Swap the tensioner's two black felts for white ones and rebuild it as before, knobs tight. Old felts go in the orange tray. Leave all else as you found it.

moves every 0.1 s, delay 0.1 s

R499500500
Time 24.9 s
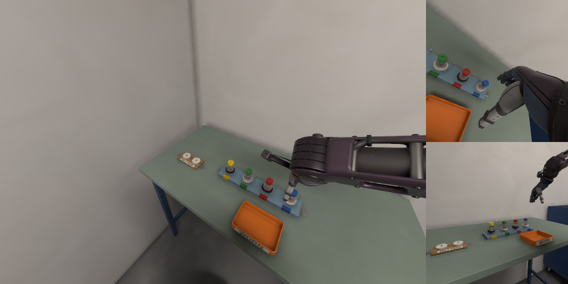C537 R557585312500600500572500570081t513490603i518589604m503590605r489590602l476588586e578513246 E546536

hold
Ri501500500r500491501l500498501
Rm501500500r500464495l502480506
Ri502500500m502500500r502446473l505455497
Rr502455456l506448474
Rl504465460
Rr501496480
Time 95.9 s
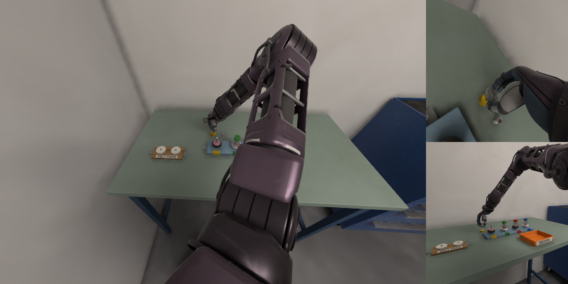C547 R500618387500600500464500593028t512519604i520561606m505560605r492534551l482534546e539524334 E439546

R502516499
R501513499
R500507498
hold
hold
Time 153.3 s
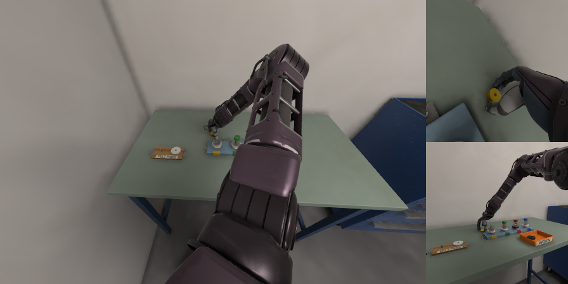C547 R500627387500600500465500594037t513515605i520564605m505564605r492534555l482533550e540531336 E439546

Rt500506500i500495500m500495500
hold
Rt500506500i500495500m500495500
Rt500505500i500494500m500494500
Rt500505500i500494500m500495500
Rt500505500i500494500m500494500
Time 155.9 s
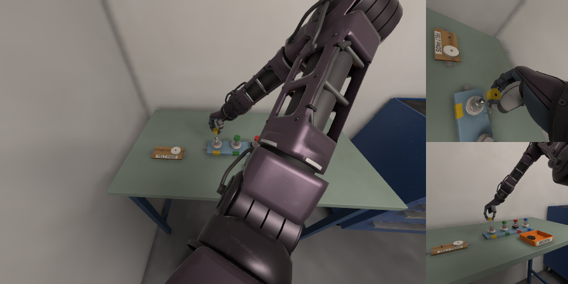C547 R504604364500600500436500577019t513523604i520555605m505556605r492535547l482535543e552509318 E439546

R500505496
hold
hold
hold
R499501500
R499503500
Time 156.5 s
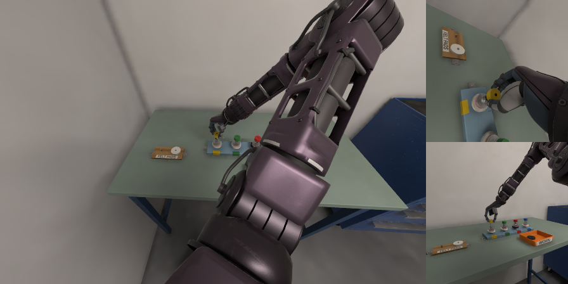C547 R504605362500600500435500576019t513523604i520555605m505556605r492535547l482535543e553510318 E439546

R500505499
R500505499
R499506499
R499506499
hold
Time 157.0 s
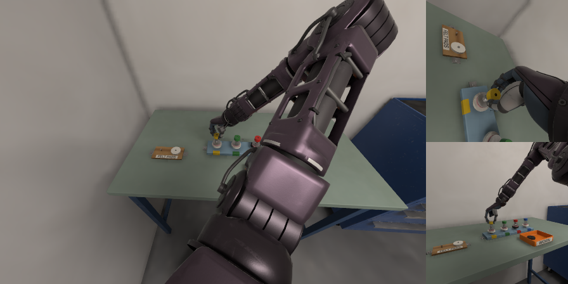C547 R504608362499600500435500576019t513523604i520554605m505556605r492535547l482535543e554513320 E439546

hold
hold
R499500500500511500500
R499500500500525500500e492498504
R499500500500542500500
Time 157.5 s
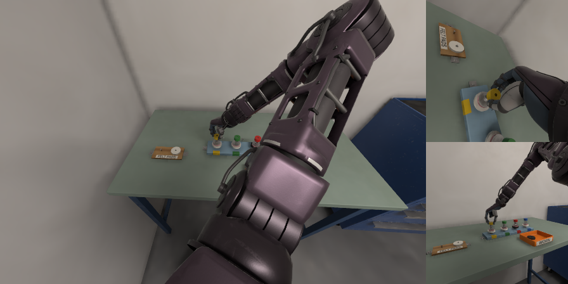C547 R504609363499600500446500584019t513523604i520554605m505555605r492535547l482535543e553513320 E439546

R499500500500552500500
R500500500500559500500e484513519
R500500499499560500500
R501500499499561499500e477522525
R501500499499561499500e464511522
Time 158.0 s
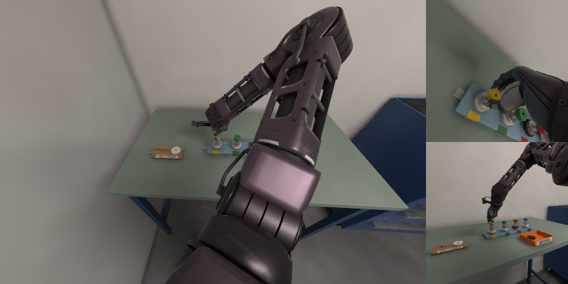C547 R504608363499600500535501594019t512523604i520554605m505555605r492535547l482535543e546519329 E439546

R501500498500561499500e447493516
R501500498500561499500e435483509
R501501498500560500500e432481503
R500501498500560500500e440489501
R500501498500560500500e453499501
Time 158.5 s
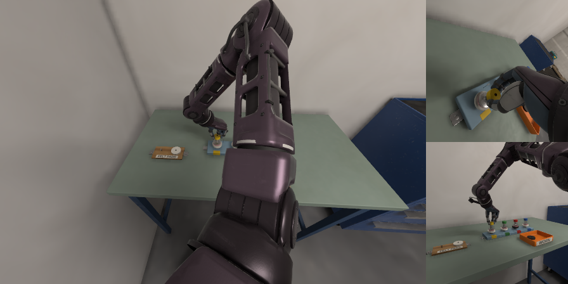C547 R505609363500600500598500521019t514523605i521554605m505555605r492535547l482535543e518514333 E439546

R500501498500561500500e465507503
R500501499500562501500e479513506
R500501499501558501500e491515508
R500501499500538501500t499519494m501491497r499501500
R500501499500517500500
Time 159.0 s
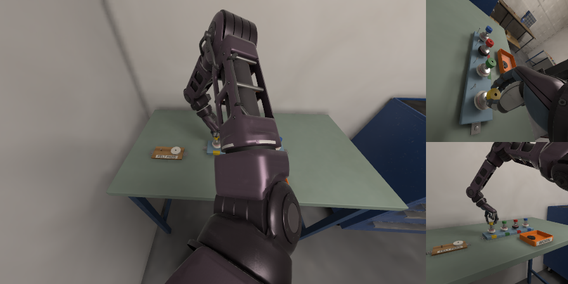C547 R505609362500600500576500435019t514523605i521554605m505555605r492535547l482535543e508518335 E439546

hold
hold
R500501499501496501500t499514496i498493498m499493498
R500501499501492501500t500505499i499498499m500498499
R500500499501483500500t500499500i500501500m500501500
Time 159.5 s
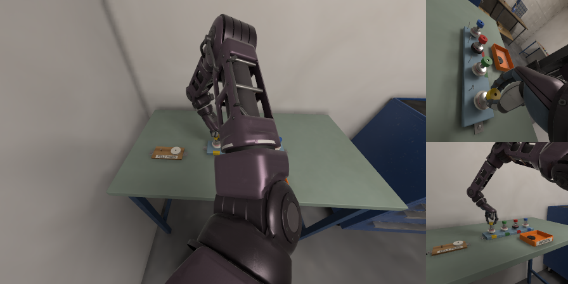C547 R505609362500600500576500435020t514522605i521554605m506555605r491536547l482535543e508518335 E439546

R500500499500473500500t500497500i500503500m500503500e491491494
R500500500500457500500t499495500i500505500m500506500
R501499500500445500500t498496500i500505500r500500501l500500502e499482489
R501498500501438500500i499504500r500498505l500499503e518484492
R501499499500436500500t499500500r500499504l501498505e537490496
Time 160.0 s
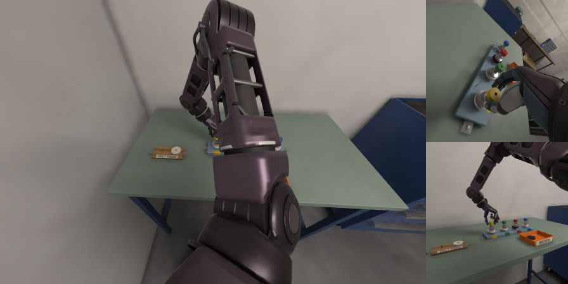C547 R505609363500600499600500499031t514517605i521561605m506561605r491535548l481535544e508512331 E439546

R500499500500436501500m499500500e547496498
R500499500501437500500t499501500r501498503l500500502e548497496
R499499500501438500500r501499503l500500501e545497493
R498499500501437500500l500500501
R498499500501437500500r500501502l501500502
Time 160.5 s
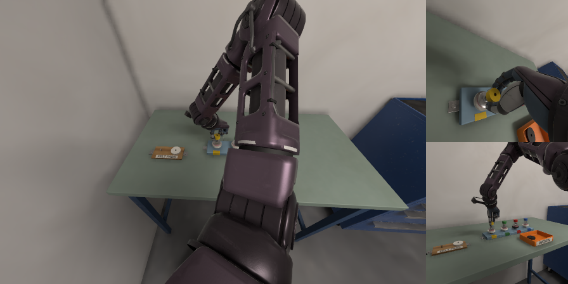C547 R505609363500600499551501586031t513518605i520561605m505561605r492533554l482533548e529509329 E439546

R499499500501438500500e536493484
R499499499501437500500l500500501
R499499500501437500500
R499499500501437500500
R500500499500437500500
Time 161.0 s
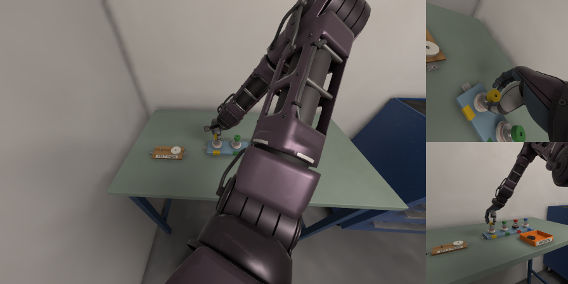C547 R504608363499600500452500588031t512518605i520561605m505561605r492534555l482533550e547509321 E439546

R500500499500437499500
R500500499500438499500
R499500499500437500500e519536509
R499500498500437500500
R499500498500438500500
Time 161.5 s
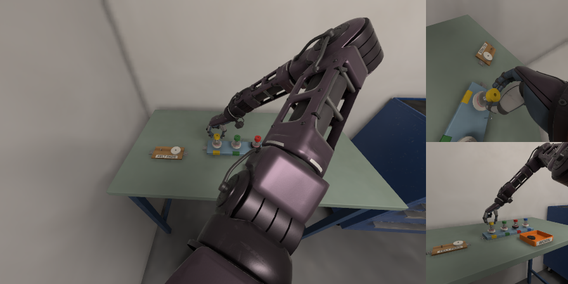C547 R504609363500600500400500504031t512518605i520561605m505561605r492534555l482533550e559523323 E439546

R498499498500437499500
R498499498500437499500
R499499498499440499500
R500500499499461499500
R500500498499482499500
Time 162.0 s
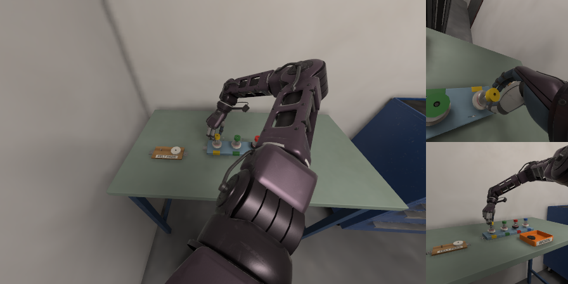C547 R504608363499600500438500421031t512518605i520561605m505561605r492534555l482533550e552540333 E439546

hold
hold
R499499499500500500500
hold
hold
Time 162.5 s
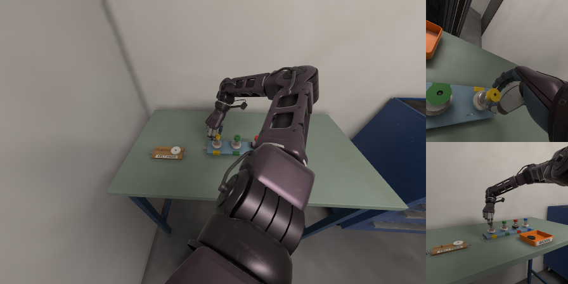C547 R504608363500600500441500419031t512518605i520561605m505561605r492534555l482533550e551541334 E439546

Rt500506500i500496500m500495500
hold
Rt500506500i500496500
Rt500500499i500496500m500495500
Ri500496500m500495500
Rt500503499i500501500m501500500
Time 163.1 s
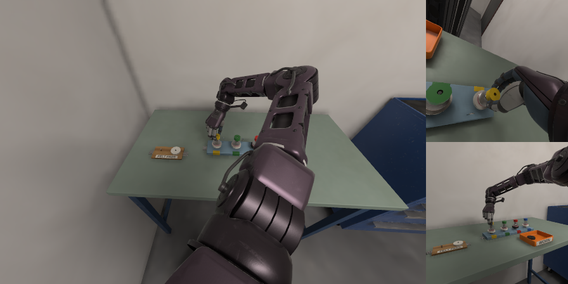C547 R504608363500600500441500419023t512520605i520557605m505556605r492534555l482533550e551541333 E439546

Rt501512498i500499500m500499499
Rt502519496i499496499m500496498r500500497l500500498
Rt502521494i499492498m499492497l501500498
Rt502518494i499491497
R499500498500506500500t501518494m500491496r500500498l501501498
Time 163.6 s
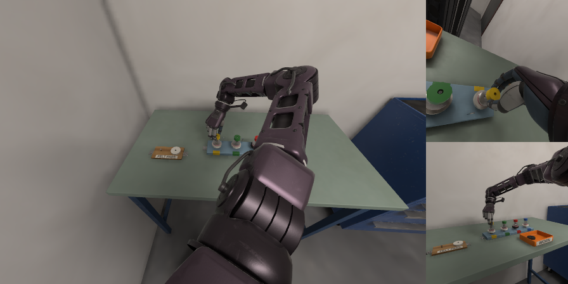C547 R504608363500600500441500419021t513523604i520557605m505556605r492534553l482533548e551541333 E439546

R499500498500517500500r500500498
R498499498500532500500t501516495i499494498m500493497r500500498l500500498
R499499498500546500500t502515496i499495499m499494498r500500498l500500498
R499499499500555500500r500500498
R499499499500558501500t503518495m500493498r500500498l500500498
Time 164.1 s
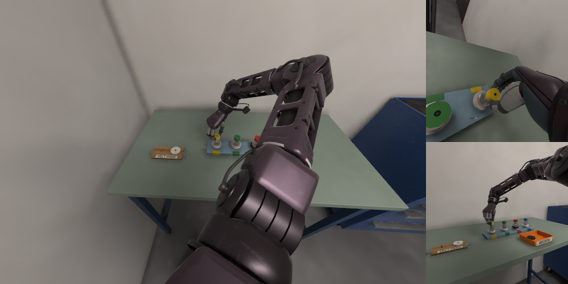C547 R504609362500600500412500453021t512522604i520555605m505555605r492534550l482534545e556529327 E439546

R499500499500559501500t503519494i499494498m500492497
R499500499500559500500t503520494i499493498r499501499l500501498
R499500499500558500500r499501499
R499500499500558500500t504519494
R499499500500559500500
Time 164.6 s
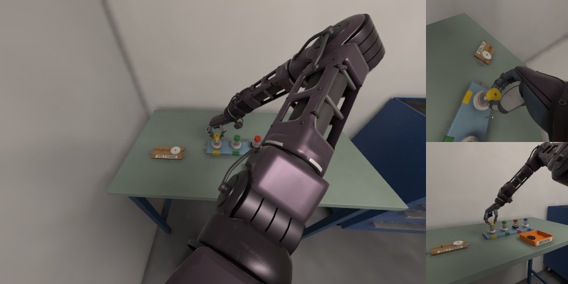C547 R504609363500600500411500545020t511523604i520555605m505555605r491535548l482535543e555515320 E439546

R498500500500559500500m500491496r500501499e467479506
R498500500500558500500
R499500500501558500500
R499500500500558500500e463498515
R499500500500558500500
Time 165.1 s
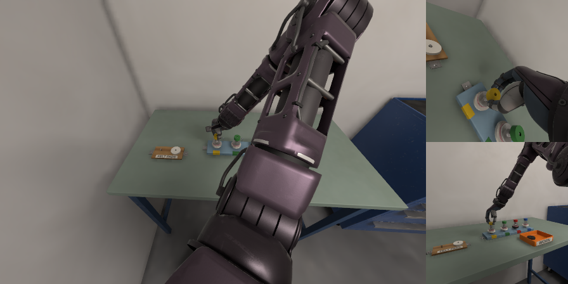C547 R505609363500600500487500599020t512523604i520556605m506555605r492535547l482535543e540508325 E439546

R499500500500558500500e465507517
R499500500500558500500
R499500500500558500500e473514516
R500500500500558500500e472512513
R500500500500558500500e466508509
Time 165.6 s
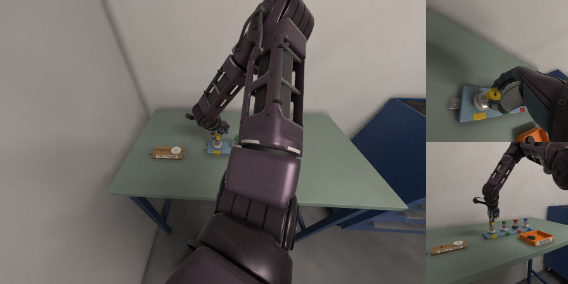C547 R505609363500600500573500568020t513522604i520555605m506555605r492535547l482535543e525513332 E439546

R500500500500558500500e462505506
R500500500500558500500e463505504
R500500500500559501500e468507504
R500500500500558501500e474510504
R501500500501558501500e486514507
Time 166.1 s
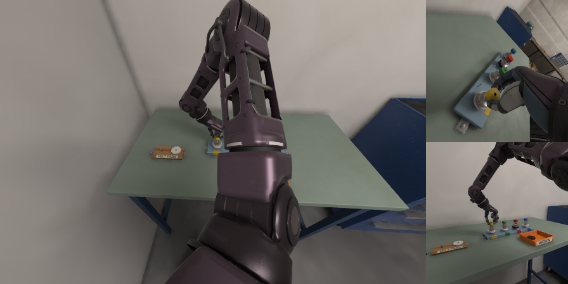C547 R505609362500600499598500478020t513522604i520555605m506555604r492535547l482535543e510515333 E439546

R501500500501547500500
R501500500500527500500
R501500500500509501500
hold
hold
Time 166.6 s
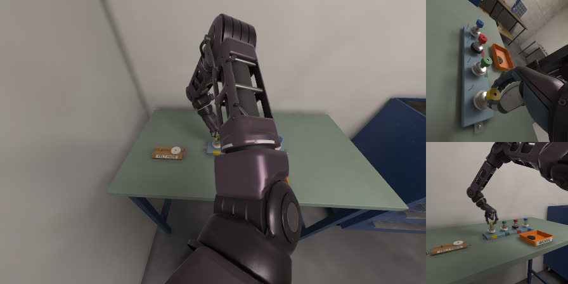C547 R505609362500600499574499433020t513522604i520555605m506555604r492535547l482535543e509519335 E439546

R501500500501496500500t502515496i499495499m499494498
R501500500501492500500t500505499i500498499m500498499
R501500500501483500500t500499500i500501500m500501500
R501500500500473500500t500497500i500503500m501503500
R501500500500457500500t499497500i500504500m500505500
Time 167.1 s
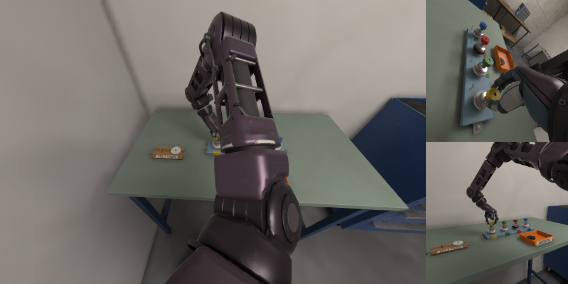C547 R505609362500600500582500443023t514520605i520556605m505555604r492535547l482535543e508517334 E439546

R501500500500446500500
R500499499500439500500e516483491
R500498499500438500500t500499500r500500503l500500502e534489495
R500499500500436501500i500501501m500501501r500499503l500499503e548496498
R500499501501436501500r500498506l500498505e546496496
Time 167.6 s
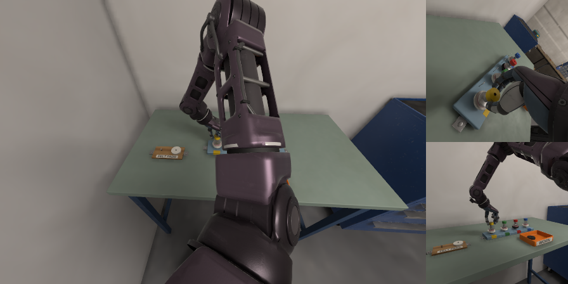C547 R505609362500600499595500530029t513518605i520560605m505560604r492535548l482535544e517510331 E439546

R498499500501437501500r500499505l500499503e548498493
R498499499501438500500l500500503
R498499499501438500500r500500502l500500501
R499499500501437500500r500500502l500500501e536493484
R499499500501437500500l501500501
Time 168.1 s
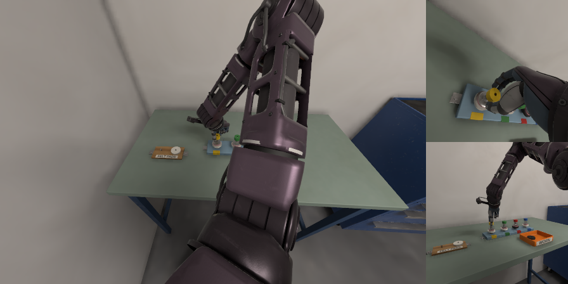C547 R504609363500600499523501597031t513517605i520561606m505561605r492534554l482533548e536508326 E439546

R500499500501437500500
R500499500501438500500
R500500499501437500500l500500501
R499500499500438499500
R499500499500437499500
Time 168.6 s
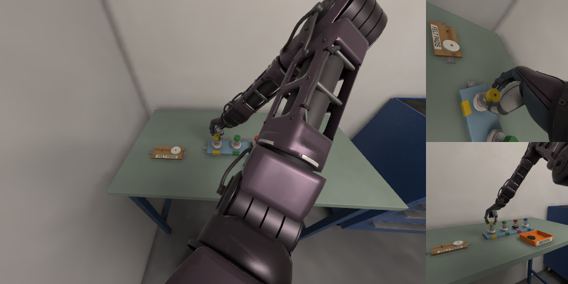C547 R504609363499600500428499569031t513517605i520561606m505561605r492534555l482533549e554514320 E439546

R499499499500437499500e518536509
R499499499500437500500
R499500498500437500500
R499500498499438500500
R498500498499437499500
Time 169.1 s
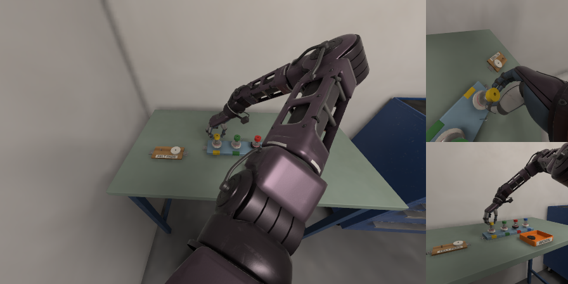C547 R504608363499600501404500473031t513517605i520561606m505561605r492534555l482533550e557530327 E439546

R499499498500441499500
R500500498500460499500
R500499498
hold
hold
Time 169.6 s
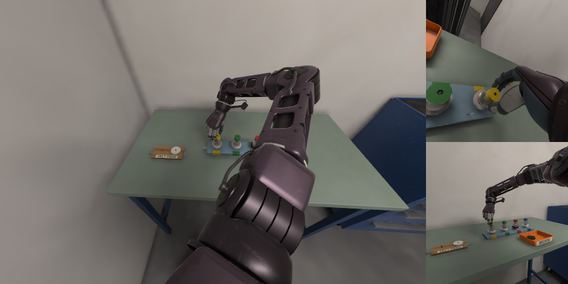C547 R504608363500600500441500419031t513517605i520561606m505561605r492534555l482533550e552541333 E439546

hold
R499500499
hold
R498500498
hold
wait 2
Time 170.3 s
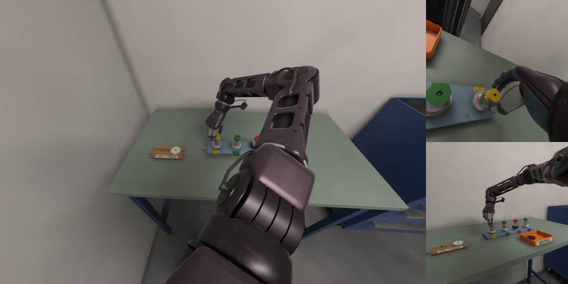C547 R504608362500600500441500419031t513517605i520561606m505561605r492534555l482533550e552541333 E439546

Rt500505500i500493500m500495500
hold
Rt500505500i499493500m500494500
Rt500499500i499493500m500494500
Ri500498500m500494500
Rt500503499i500496499m500499499
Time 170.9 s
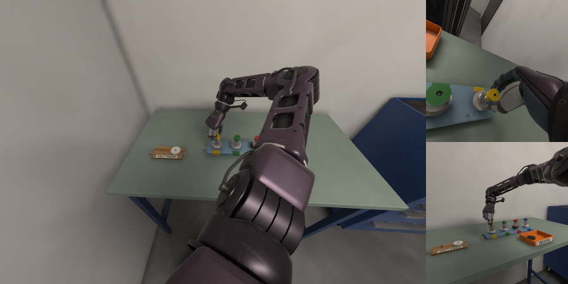C547 R504608362500600500441500419023t513518605i520554606m506554606r492534555l482533550e552541333 E439546

Rt500512498i499495498m500498498r500500499
Rt501518495i499492497m499496497r500500497l500500498
R500500499500501500500t501519495i498491497m499493497l501500498
R500500499500511500500i498490497
R499500499500524500500m500492497r500500498l501500498
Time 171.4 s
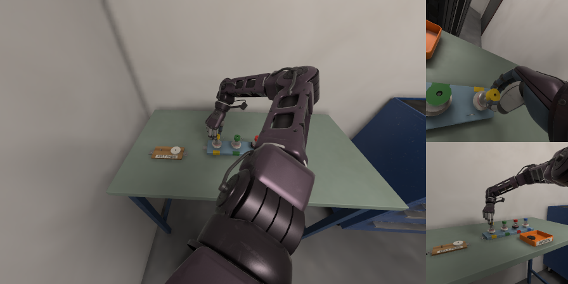C547 R504609362500600500440500420020t513521604i520553606m505554605r492534553l482533548e552540333 E439546

R499499499500540500500r500500498
R499499499500551500500t502518495i498490497r500500498l500500498
R500500500500557500500r500500498l500500498
R500500500500558501500t503519495i498489497r500500498
R500500500500558501500r500500498l500500498
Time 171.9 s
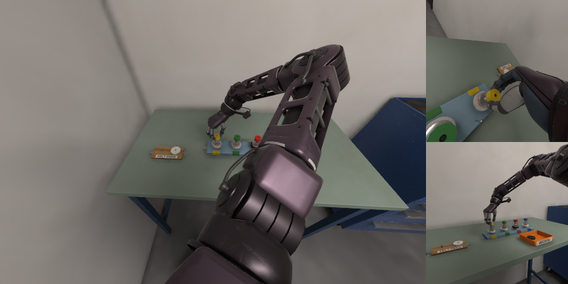C547 R504609362500600500402500480020t511521604i520553606m505554605r492534550l482533546e558525324 E439546

R500500500500558500500
R500500500500559500500
R500500499500558500500t504519495i499489496m500491497r500501499l500501499
R500500499500559500500
R500500499500558500500
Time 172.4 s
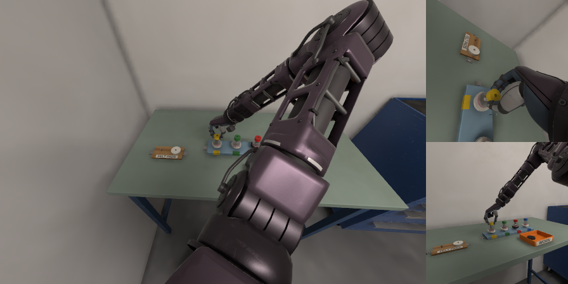C547 R504609363499600500428500570019t512522604i521553606m506555605r492534548l482534544e552511320 E439546

R500500499500557499500e463488513
R500500499500558499500t504518495m499490496r500501499l500501499
R500500499500557499500e464501517
R500500498500558500500e467507517
R500500498500559500500
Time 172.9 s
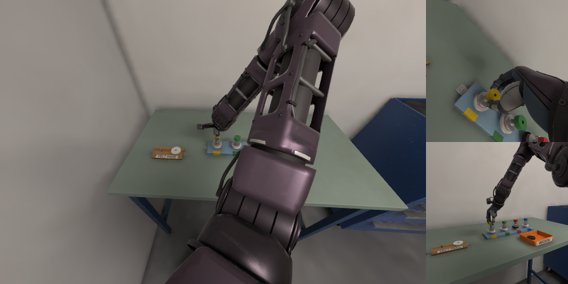C547 R505609363500600500515500599019t513521605i521553606m506554605r492535547l482535543e535509327 E439546

R500501498500558500500e473514516
R500500498500558500500e473513514
R500500498499558500500e467508510
R500500498499559500500e461504507
R500501498500558500500e459502504
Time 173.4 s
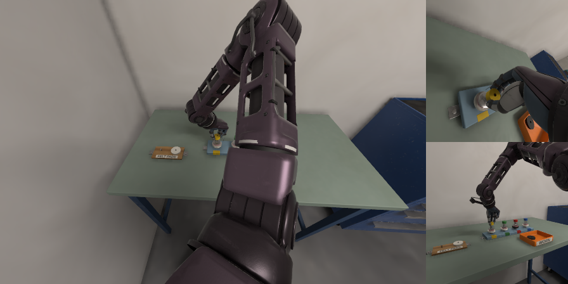C547 R505609363500600500590500544019t513521605i521553606m506554605r492535547l482535543e520513332 E439546

R500501498500557500500e465505504
R500501498500558501500e471509504
R500501499500558501500e483513506
R500500499500555501500
R500500499500537501500
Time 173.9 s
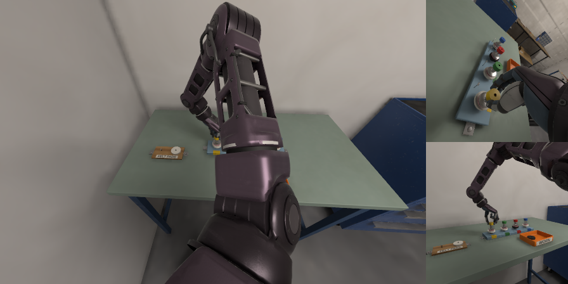C547 R505609363500600500588500452019t513521605i521553606m505554605r492535547l482535543e509517335 E439546

hold
R500500499500503500500
Rt504519494i497489496r499501500
hold
R500500499500498500500t502510497i498494498m500496498
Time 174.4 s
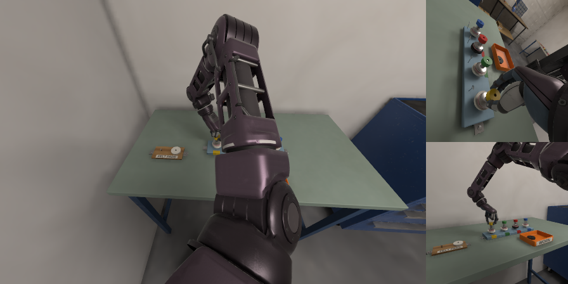C547 R505609362500600500574500433019t513521605i521553606m505554605r492536547l482535543e510519336 E439546

R500500499500496500500t499500500i501500500m500500501r501499500
R500500499500489500500t500498500i501502500m500502500
R500500500500479500500t500496500i501504500m500504500
R500500499500465500500t500495500i500509500m500507500r500500501l500500501
R500500499500452500500t499496500i499507500m500507500r499499502l500498504e490482489
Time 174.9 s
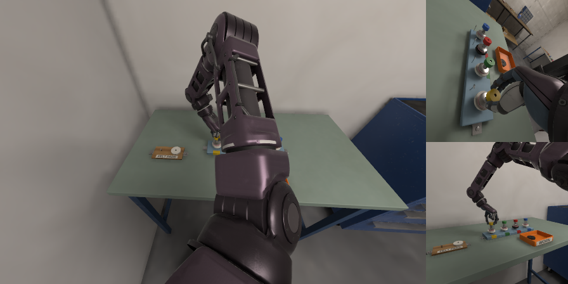C547 R505609363500600500586500448026t513518605i521556606m505557605r492535547l482535542e508517334 E439546

R500499498500442500500t499500500m500504500r499499505l500499503e501481489
R500498498500438500500i499500500l501498505e520485492
R500499499500438500500m500499500l500500503e539492497
R500499500501437500500r500500502e548498498
R499499500501437500500t500501500r500500502l500500501
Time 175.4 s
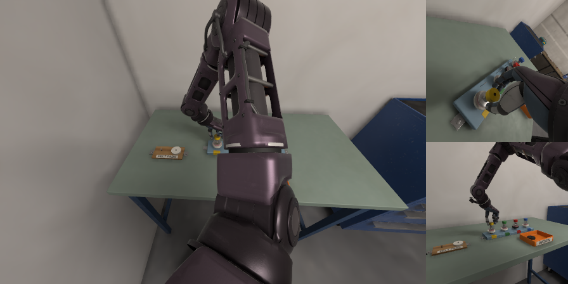C547 R505609363500600499592500540032t512517605i520561606m505561605r491534552l482533548e519511331 E439546

R498499500501438500500l501500501
R499499500501438500500r500500502
R499499499501437500500l500500501e537493485
R500499499501437500500
R499499499501437500500r500500501
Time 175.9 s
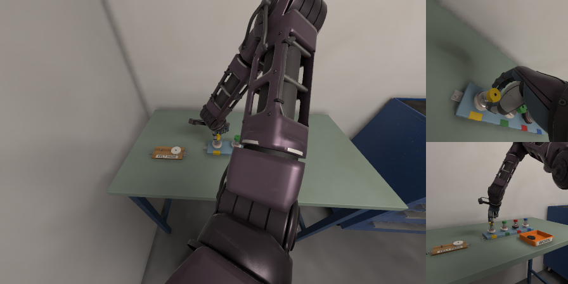C547 R505609362500600500512500599031t512517605i520561606m505561605r491534555l482533549e536507325 E439546

R499499500501438500500
R499499500500437500500
R500500499500437499500
R500500499500437499500
R499500499500437500500
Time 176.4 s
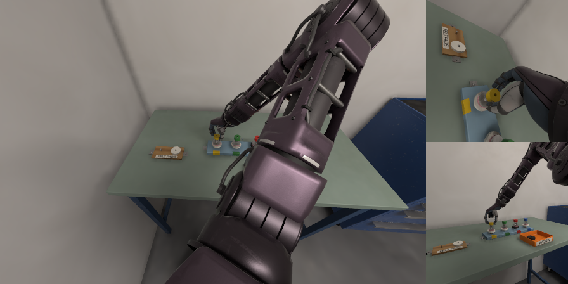C547 R504609363500600500421500561031t512517605i520561606m505561605r491534556l482533550e555515320 E439546

R499500499500437500500e517541512
R499500498500437500500
R499500498500438499500
R498499498500437499500
R498499498499438499500
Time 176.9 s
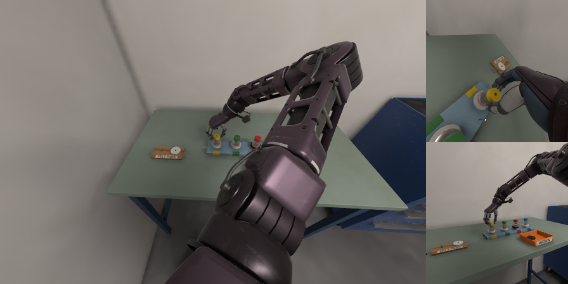C547 R504609363500600501407500462031t512517605i520561606m505561605r491534556l482533550e557533328 E439546

R499499498499451499500
R500500498499472499500
hold
R500499498500499500500
hold
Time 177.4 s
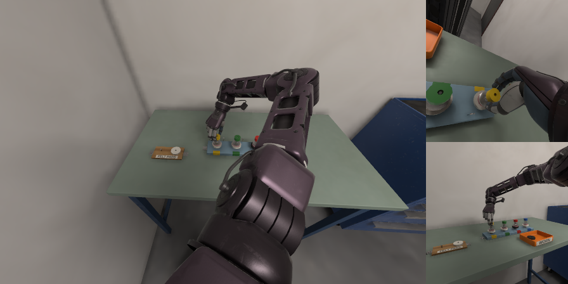C547 R504609362500600500441500419031t512517605i520561606m505561605r491534556l482533550e552542333 E439546

hold
R499500499t500506500i500493500m500495500l501499501
hold
Ri500492500m500494500
Rt500500499i500492500m500494500
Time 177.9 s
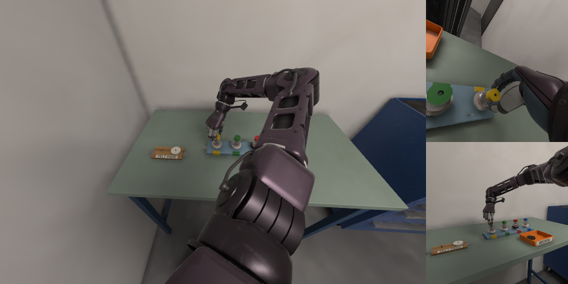C547 R504609362500600500441500419023t512520605i520556606m505557606r492534556l482533550e552542333 E439546

Rt500502499i500496499m500499499
Rt501510498i499495498m500497498r500500499l500500499
Rt502518496i498493497m500495497r500500497l500500498
Rt502522494i498490497m499492497l501500498
R499499499500502500500t502520494i498489496l501500498
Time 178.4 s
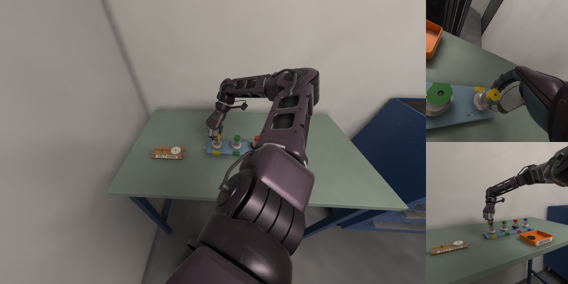C547 R504609362500600500441500419020t513522605i520554606m505555605r492534554l482533549e552542333 E439546

R499499499500511500500r500500498l501500498
R499499499500524500500m500492497r500500498
R499499499500539500500t501516495i498491497m500493497r500500498l500500498
R499499499500551500500t501513497i499492498m500495499r500500498l500500498
R499499499500556500500m500495498r500500498
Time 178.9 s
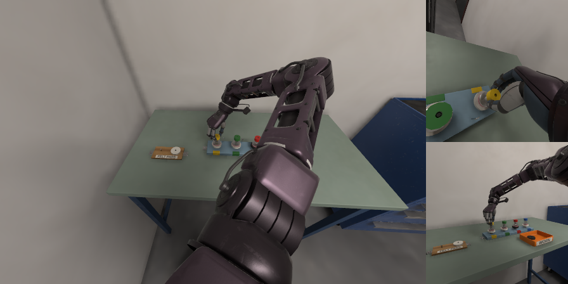C547 R504609362500600500412500453020t512522604i520553606m505555605r492534551l482533546e556532328 E439546

R499500500500559500500t502515496m500494498r500500498l500500498
R499500500500558500500t503517495i498491497m500493497r500501498l500501498
R500500500501559500500t504519494m500492497
R500500500501558500500t504519494i498490497
R500499501501558500500r500501499l500501499
